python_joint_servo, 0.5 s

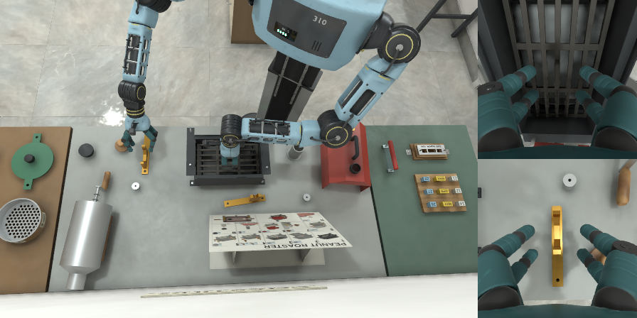R joints 25 62 -59 80 81 -28 67, 500 -365 913, 46 26 -85, 49 -87 0, 56, tips 19 -36 131, 19 36 131, -19 36 131, -19 -36 131. L joints 37 0 -71 75 34 -89 96, 385 -62 937, 1 1 -100, -87 -50 -2, 53, tips 19 35 131, 19 -34 131, -19 -34 131, -19 34 131. Torso joints 912. Base. Camera 775 92 2026, -34 -10 -93, -46 88 8
right.servo_j([0.440, 1.088, -1.024, 1.403, 1.408, -0.482, 1.164])
right.gripper.move(0.056)
right.move_thumb(0.019, -0.036, 0.131)
right.move_index(0.019, 0.036, 0.131)
right.move_middle(-0.019, 0.036, 0.131)
right.move_ring(-0.019, -0.036, 0.131)
left.servo_j([0.647, -0.001, -1.243, 1.311, 0.589, -1.557, 1.681])
left.gripper.move(0.053)
left.move_thumb(0.019, 0.035, 0.131)
left.move_index(0.019, -0.034, 0.131)
left.move_middle(-0.019, -0.034, 0.131)
left.move_ring(-0.019, 0.034, 0.131)
torso.move(0.912)
base.move(0.000, 0.000, 0.000)

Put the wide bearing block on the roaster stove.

right.servo_j([0.438, 1.085, -1.025, 1.402, 1.401, -0.477, 1.168])
right.move_index(0.019, 0.037, 0.131)
left.servo_j([0.590, 0.332, -1.187, 1.846, 0.502, -1.534, 1.755])
left.gripper.move(0.057)
left.move_thumb(0.019, 0.036, 0.131)
left.move_index(0.019, -0.036, 0.131)
left.move_middle(-0.019, -0.036, 0.131)
left.move_ring(-0.019, 0.036, 0.131)
